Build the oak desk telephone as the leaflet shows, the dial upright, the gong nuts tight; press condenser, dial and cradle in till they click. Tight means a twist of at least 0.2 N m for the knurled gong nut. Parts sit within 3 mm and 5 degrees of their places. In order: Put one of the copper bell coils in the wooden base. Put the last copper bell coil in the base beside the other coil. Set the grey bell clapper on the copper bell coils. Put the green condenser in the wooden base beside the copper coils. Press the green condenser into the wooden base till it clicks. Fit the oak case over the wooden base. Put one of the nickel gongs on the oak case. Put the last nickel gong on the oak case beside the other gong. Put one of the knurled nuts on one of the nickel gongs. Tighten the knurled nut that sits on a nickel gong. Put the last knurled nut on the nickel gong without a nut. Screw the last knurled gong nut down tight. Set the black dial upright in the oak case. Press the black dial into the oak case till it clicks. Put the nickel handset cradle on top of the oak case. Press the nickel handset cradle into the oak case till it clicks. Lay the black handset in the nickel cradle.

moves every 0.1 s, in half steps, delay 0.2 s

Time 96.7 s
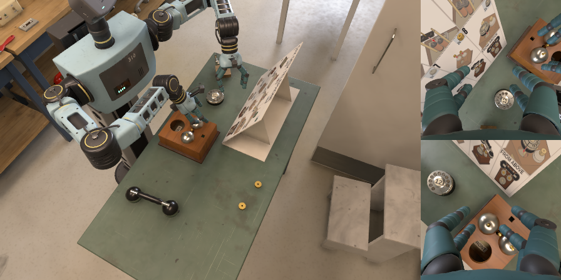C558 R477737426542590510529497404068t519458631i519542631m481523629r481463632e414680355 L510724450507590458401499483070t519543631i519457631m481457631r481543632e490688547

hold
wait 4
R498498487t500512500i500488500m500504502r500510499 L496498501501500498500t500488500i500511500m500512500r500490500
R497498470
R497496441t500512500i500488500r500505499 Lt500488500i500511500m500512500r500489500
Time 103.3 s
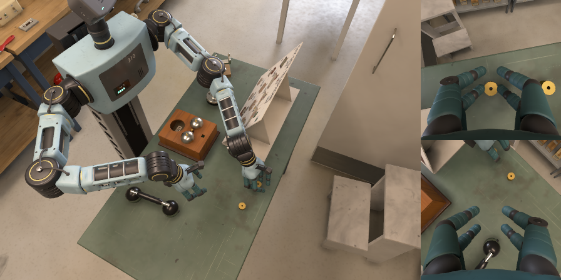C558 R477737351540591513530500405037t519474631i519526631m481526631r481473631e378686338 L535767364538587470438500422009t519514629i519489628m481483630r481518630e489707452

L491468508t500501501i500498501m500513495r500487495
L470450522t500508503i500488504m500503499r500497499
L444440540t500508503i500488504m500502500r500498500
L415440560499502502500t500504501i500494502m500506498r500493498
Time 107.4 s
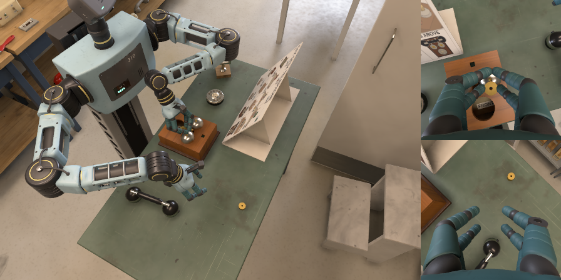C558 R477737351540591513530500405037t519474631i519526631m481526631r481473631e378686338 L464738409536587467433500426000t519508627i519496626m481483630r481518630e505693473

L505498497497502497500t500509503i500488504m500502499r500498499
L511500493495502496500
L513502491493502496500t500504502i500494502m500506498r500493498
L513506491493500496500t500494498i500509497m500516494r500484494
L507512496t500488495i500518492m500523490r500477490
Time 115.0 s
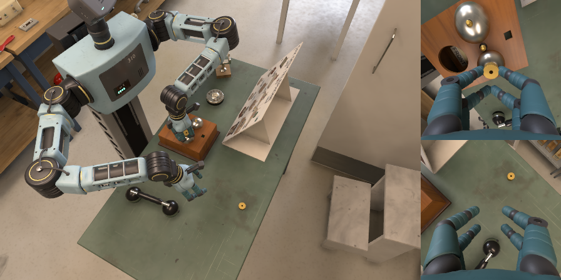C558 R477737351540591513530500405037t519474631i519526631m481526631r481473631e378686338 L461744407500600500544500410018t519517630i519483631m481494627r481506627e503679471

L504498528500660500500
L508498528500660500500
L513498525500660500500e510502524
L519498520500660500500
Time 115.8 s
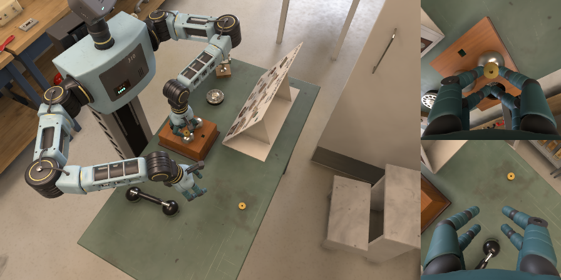C558 R477737351540591513530500405037t519474631i519526631m481526631r481473631e378686338 L463744414500600501407500462018t519517630i519483631m481495627r481506627e506681476

L522498496500660500500
L520498489500660500500e501506498
L517500486500660500500e499500496
L511500483498660499500
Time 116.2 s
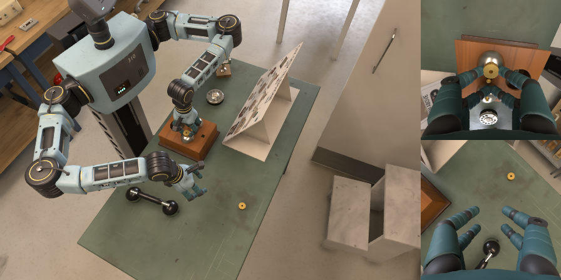C558 R477737351540591513530500405037t519474631i519526631m481526631r481473631e378686338 L467744413500600500411500546018t519517630i519483631m481495627r481506627e507683478

L508500481498658499500
L503498482500642500500
L500498485500618500500
L498498491500578500500
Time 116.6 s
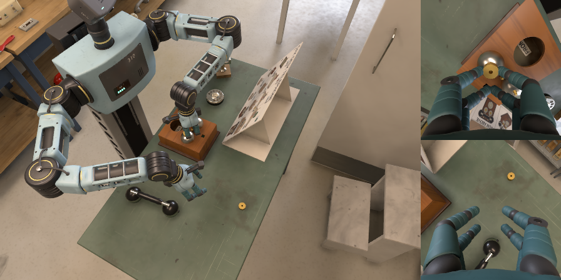C558 R477737351540591513530500405037t519474631i519526631m481526631r481473631e378686338 L469744410500600500478500597018t519517630i519483631m481495627r481506627e506683477

hold
L499498502500518500500
hold
hold
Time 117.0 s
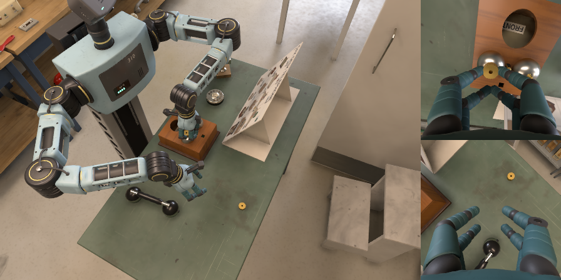C558 R477737351540591513530500405037t519474631i519526631m481526631r481473631e378686338 L469744408500600500529500596018t519517630i519483631m481495627r481506627e506684475

hold
hold
L501498504500492500500t500492497i500513495m500506497r500494497
L502498507500484500500t500501500i500501500m500499500r500499500
L501498511500460500500t500502500i500498500m500498500r500502500
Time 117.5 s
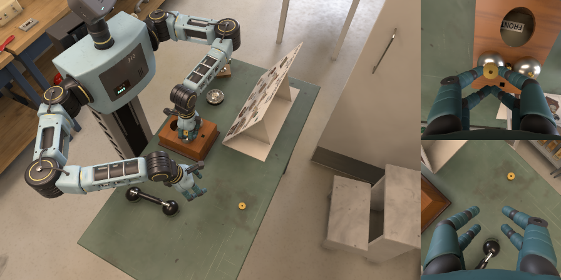C558 R477737351540591513530500405037t519474631i519526631m481526631r481473631e378686338 L469744408500600500532500595018t519517630i519482631m481495627r481506627e506684475

L502498515500432500500t500504500i500496500m500496500r500504500
L501500519500398500500t500507500i500494499m500490501r500511501
L498500522500370500500t500505501i500494500m500487503r500513503
L493500525500354500500i500497500m500488503r500512503e504494514
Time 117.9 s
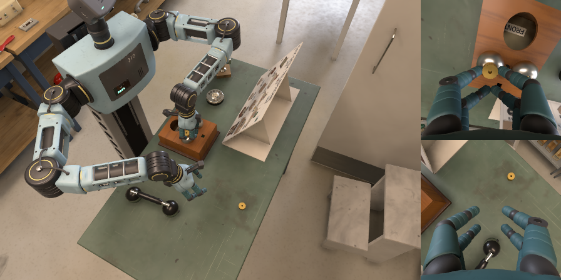C558 R477737351540591513530500405037t519474631i519526631m481526631r481473631e378686338 L469744409500600500509500600025t519520630i519478631m481491627r481509627e506684476

L487498523500346500500m500491502r500509502e503490511
L483498522500342500500i500501500m500495502e500486506
L478500516500342500500m500497501r500503501
L478500512500340500500m500498501r500502501
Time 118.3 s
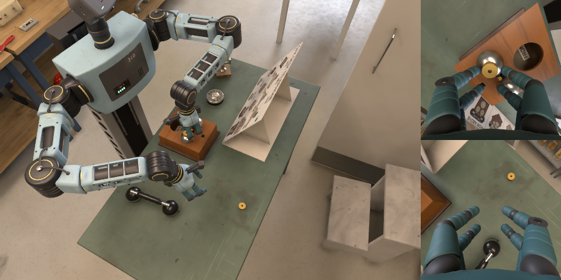C558 R477737351540591513530500405037t519474631i519526631m481526631r481473631e378686338 L468744413500600500437500577033t519524631i519475631m481478630r481522630e507683478

L475500507500342500500
L474498503500342500500
L473498498500342500500
L475498493500340500500
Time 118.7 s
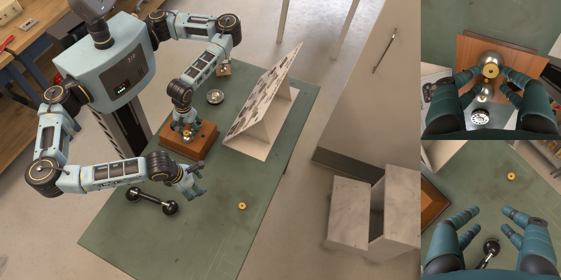C558 R477737351540591513530500405037t519474631i519526631m481526631r481473631e378686338 L465744414500600500401500513033t519524631i519475631m481476631r481524631e507682478

L479500487499340502500e492494479
L482500482499340502500e492490479
L487500479500342500500e492490479
L492500479502342501500e490488478
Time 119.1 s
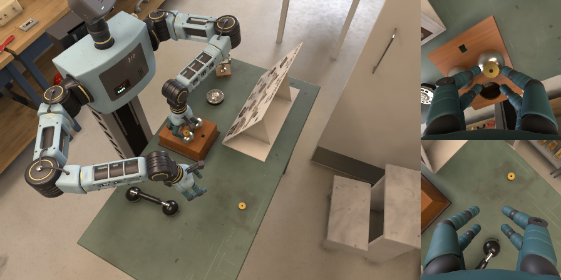C558 R477737351540591513530500405037t519474631i519526631m481526631r481473631e378686338 L462744413500600500426500433033t519524631i519475631m481476631r481524631e505681475

L498500479502342501500e491494481
L502498478500340500500e492490485
L508498480500340500500
L511498483500340500500
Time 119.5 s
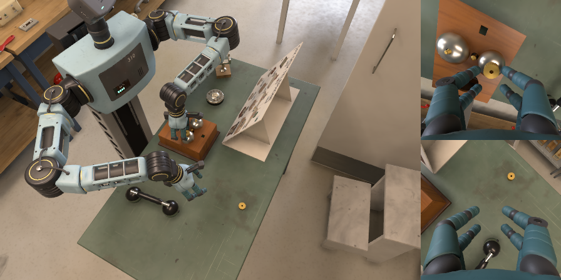C558 R477737351540591513530500405037t519474631i519526631m481526631r481473631e378686338 L460744409500600500503500400033t519524631i519475631m481476631r481524631e504680471

L517498486500342500500
L520498489500342500500
L525500495500342500500
L525500499500342500500
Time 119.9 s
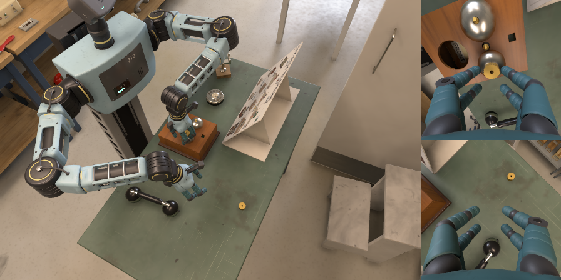C558 R477737351540591513530500405037t519474631i519526631m481526631r481473631e378686338 L462744406500600500584500446033t519524631i519475631m481476631r481524631e503678470

L524500505500344500500
L520498508500360500500
L516498509500384500500
L510498507500424500500
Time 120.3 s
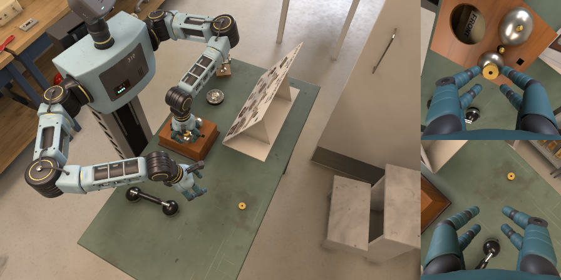C558 R477737351540591513530500405037t519474631i519526631m481526631r481473631e378686338 L466744405500600500596500529033t519524631i519475631m481476631r481524631e503677471

L505500506500458500500
hold
hold
hold
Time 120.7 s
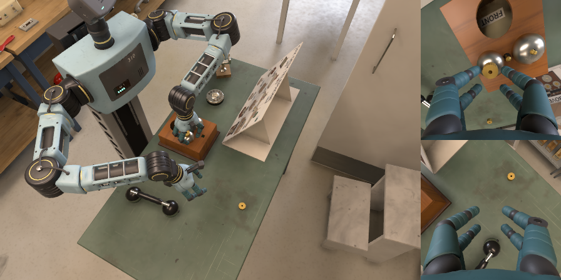C558 R477737351540591513530500405037t519474631i519526631m481526631r481473631e378686338 L468744406500600500576500565033t519524631i519475631m481476631r481524631e504676472

L499498502
Lt500494500i500511500m500505500r500490500
L499498502500502500500
L498498501502506501500t500494500i500505500m500505500r500495500
L498498501502510501500t500494500i500500499m500505500r500496500
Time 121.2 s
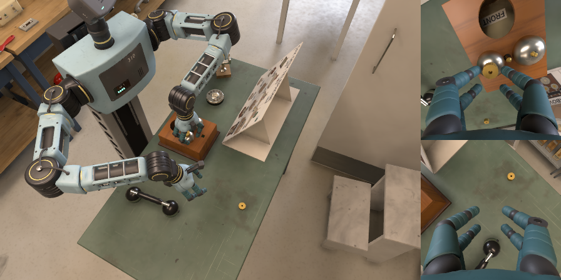C558 R477737351540591513530500405037t519474631i519526631m481526631r481473631e378686338 L468744406500600500575500566030t519523631i519477631m481477631r481523631e504676473

L496498499500524500500t500499500m500505500
L494498498500542500500t500496498i500509497m500505498r500494498
L489498497498574499500t500490496i500519494m500513495r500486495e497502491
L482500497500608500500t500484493i500526489m500520490r500479489e494502486
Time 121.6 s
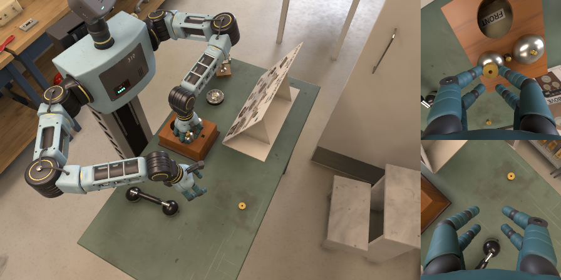C558 R477737351540591513530500405037t519474631i519526631m481526631r481473631e378686338 L468744406500600501578500562022t519518632i519480631m481483631r481515631e504676472

L478500498498636499500t500484493i500526488m500518491r500481490
L475500501500650500500t500483493i500526488m500513493r500487493
L473498507500658500500
L476498511500660500500
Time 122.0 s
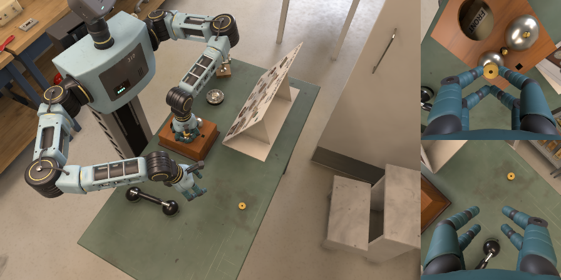C558 R477737351540591513530500405037t519474631i519526631m481526631r481473631e378686338 L466744405500600500598500518018t519517631i519483631m481493627r481504627e503677470

L478498518498660499500
L481500521498660499500
L484500525498660499500
L489500528500660500500
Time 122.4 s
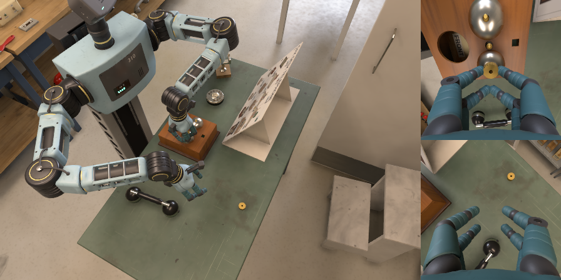C558 R477737351540591513530500405037t519474631i519526631m481526631r481473631e378686338 L462744406500600500570500429018t519517631i519483631m481493627r481504627e503679470

L496500528500660500500e507504517
L502500530500660500500
L507498527500660500500
L511498526500660500500
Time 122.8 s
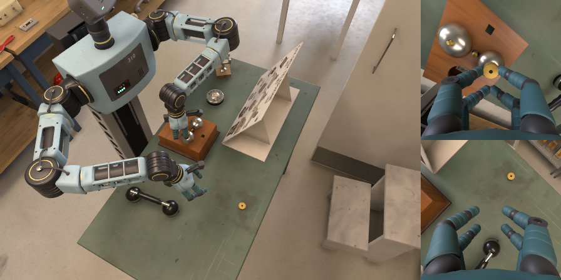C558 R477737351540591513530500405037t519474631i519526631m481526631r481473631e378686338 L460744409500600500501500400018t519517631i519483631m481493627r481504627e504680471

L516500522500660500500
L520500518500660500500
L523500513498660499500e508508521
L525500507498660499500e506506516
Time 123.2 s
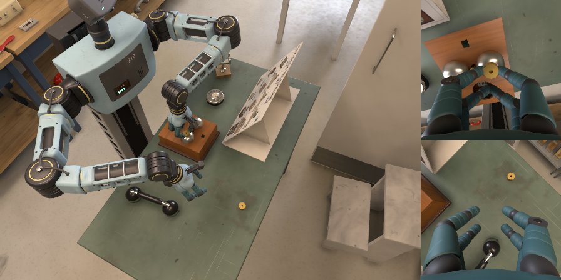C558 R477737351540591513530500405037t519474631i519526631m481526631r481473631e378686338 L462744413500600500418500443018t519517631i519483631m481493627r481504627e506682476

L525500501500660500500e505504512
L524500497500660500500e502502507
L521498492500660500500
L519500487500660500500
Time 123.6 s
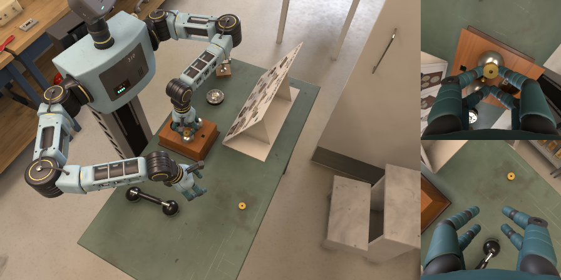C558 R477737351540591513530500405037t519474631i519526631m481526631r481473631e378686338 L465744414500600500401500516018t519517631i519483631m481493627r481504627e507682478

L513500483500660500500
L510500480498662499500
L504500480498650499500
L501498482498632499500
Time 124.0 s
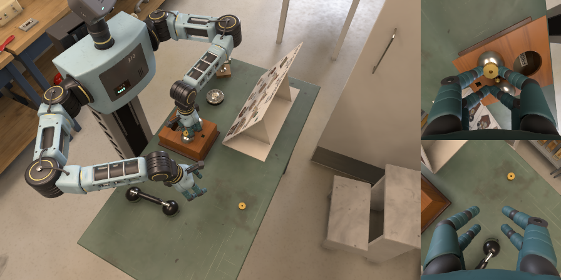C558 R477737351540591513530500405037t519474631i519526631m481526631r481473631e378686338 L469744412500600501448499585018t519517631i519483631m481493627r481504627e507683478

L498498487500598500500
L498498493500560500500
hold
hold
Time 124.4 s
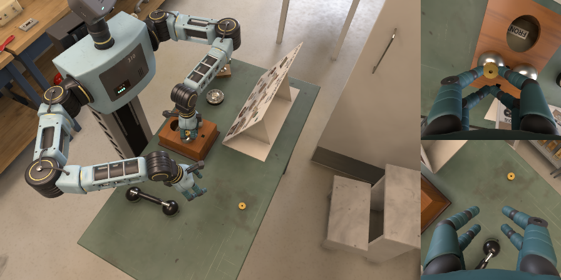C558 R477737351540591513530500405037t519474631i519526631m481526631r481473631e378686338 L469744408500600500520500598018t519517631i519483631m481493627r481504627e506685475

hold
hold
L501500504500494500500t500487495i501520492m500509495r500491495
L500500506500484500500t500496499i500507498m500503499r500497499
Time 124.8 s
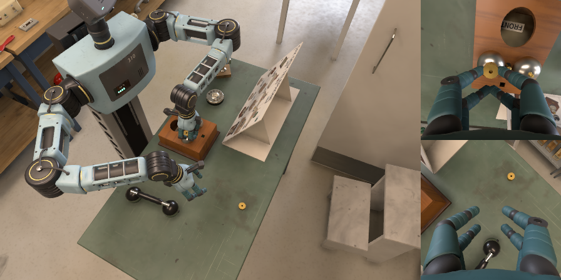C558 R477737351540591513530500405037t519474631i519526631m481526631r481473631e378686338 L469744408500600500532500595018t519517631i519483631m481493627r481504627e506685475

L502500509500460500500t500501500i500499500m500499500r500501500
L500500513500434500500t500503500i500497500m500497500r500503500e502494507
L499500518500400500500t500505500i500495500m500495500r500505500e504488514
L495498524500372500500t500508500i500493499m500489502r500514502e504492514
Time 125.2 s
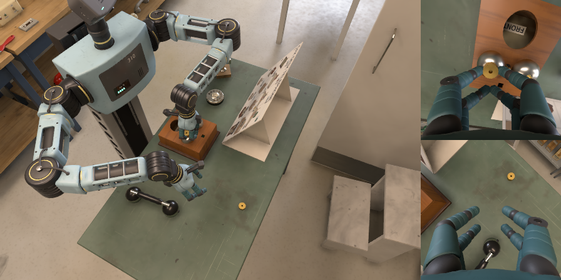C558 R477737351540591513530500405037t519474631i519526631m481526631r481473631e378686338 L469744408500600500520500598021t519518631i519481631m481492628r481506627e506685475

L491498524500354500500t500506500m500488503r500515503e504496514
L489498524500344500500t500502500i500498500m500489503r500513503e503496511
L483500522500342500500r500508502e500492506
L480498517502342501500m500496501
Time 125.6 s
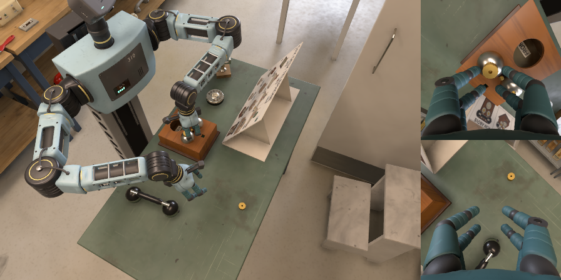C558 R477737351540591513530500405037t519474631i519526631m481526631r481473631e378686338 L469744412500600500455500589035t519526631i519474631m481481629r481518629e507683477

L477500514502342501500i500501500
L475498507500342500500
L474500503500340500500m500499500r500501500
L473498498500340500500
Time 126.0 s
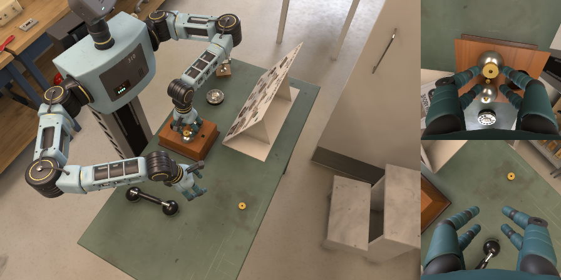C558 R477737351540591513530500405037t519474631i519526631m481526631r481473631e378686338 L466744414500600500403500524034t519525631i519475631m481477631r481523631e507682478

L477498493500340500500
L479498487500342500500
L482500482500342500500
L487500479500342500500e490490476
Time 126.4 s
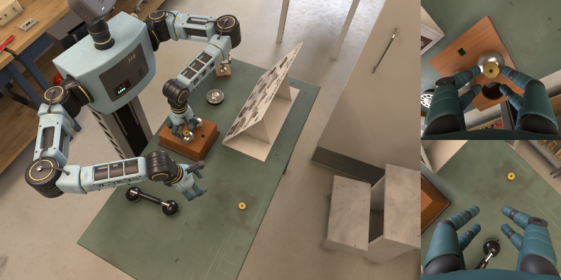C558 R477737351540591513530500405037t519474631i519526631m481526631r481473631e378686338 L462744413500600500419500441033t519525631i519475631m481476631r481524631e506682476

L492500479500340500500e490486478
L498500479500340500500
L502500480500342500500
L508498480500342500500
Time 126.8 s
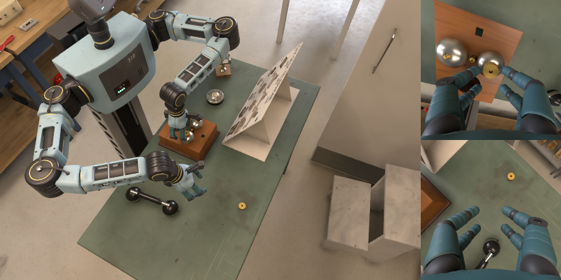C558 R477737351540591513530500405037t519474631i519526631m481526631r481473631e378686338 L460745409500600500503500400033t519525631i519475631m481476631r481524631e504680471

L512498481500342500500
L517498484500340500500
L520500489500340500500
L523500494500342500500
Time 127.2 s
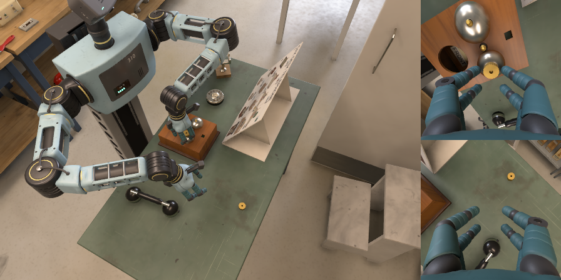C558 R477737351540591513530500405037t519474631i519526631m481526631r481473631e378686338 L461744406500600500571500429033t519525631i519475631m481476631r481524631e503679470

L525500501500342500500
L524498505500344500500
L520498508500360500500e503486511
L516498509500384500500
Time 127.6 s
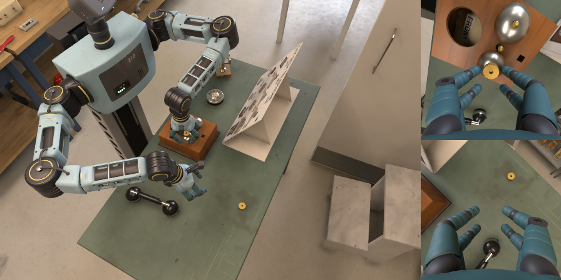C558 R477737351540591513530500405037t519474631i519526631m481526631r481473631e378686338 L465745405500600500600500508033t519525631i519475631m481476631r481524631e503678470

L510500507500424500500
L505500506500458500500
hold
hold
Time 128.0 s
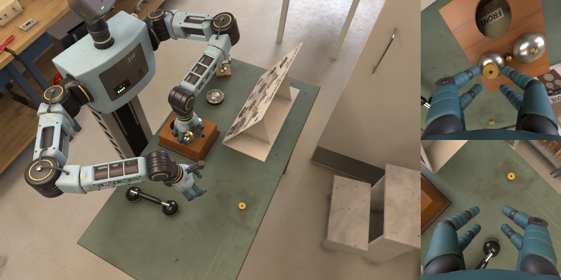C558 R477737351540591513530500405037t519474631i519526631m481526631r481473631e378686338 L468745406500600500576500564033t519525631i519475631m481476631r481524631e504676472

hold
L499498502
Lt500489500i500511500m500510500r500490500
L499498502500502500500t500496499i500507499m500506499r500494499
L499498502500506500500t500497500i500504500m500503500r500497500
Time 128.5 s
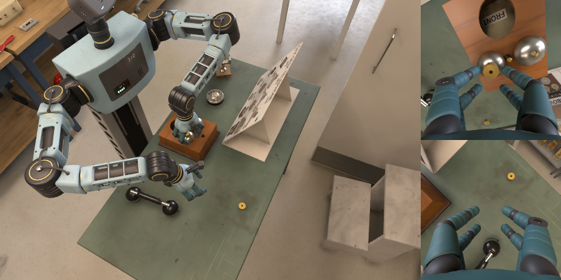C558 R477737351540591513530500405037t519474631i519526631m481526631r481473631e378686338 L468744406500600500575500566033t519525631i519475631m481476631r481524631e504676472

L498498501500510500500m500504500r500496500
L496498501500522500500t500501500
L494500498498542499500
L489500497498574499500t500495499i500507498m500505499r500495499
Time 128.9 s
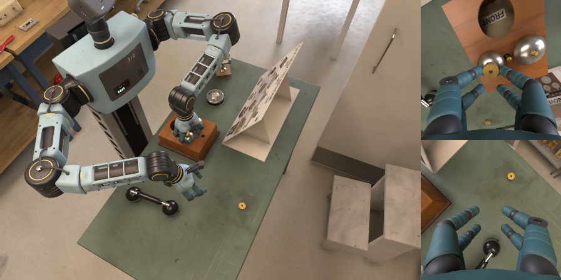C558 R477737351540591513530500405037t519474631i519526631m481526631r481473631e378686338 L468744406500600500577500564024t519520631i519480631m481483631r481518631e504676472

L482500497498608499500t500489497i500516494m500513495r500487495
L477500499500636500500t500484494i500524489m500520490r500480490
L474500503500650500500t500485494i500524489m500518491r500482491
L475498507500658500500t500484494i500525489r500487493
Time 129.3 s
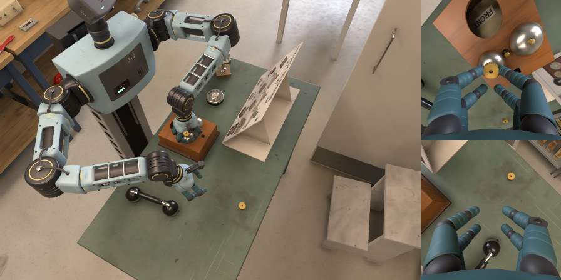C558 R477737351540591513530500405037t519474631i519526631m481526631r481473631e378686338 L466744405500600500593500536020t519518631i519482631m481488630r481512630e503677471

L476498511498660499500
L478498516498660499500
L481498521498660499500e503504505
L486498525500660500500
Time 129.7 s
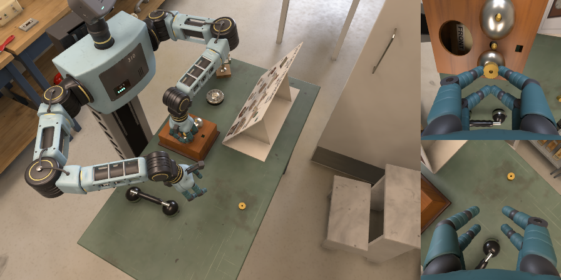C558 R477737351540591513530500405037t519474631i519526631m481526631r481473631e378686338 L463744405500600500589500455018t519517630i519483630m481494627r481506627e503679469

L492500527500660500500
L496500528500660500500
L502500528500660500500
L508498528498660499500
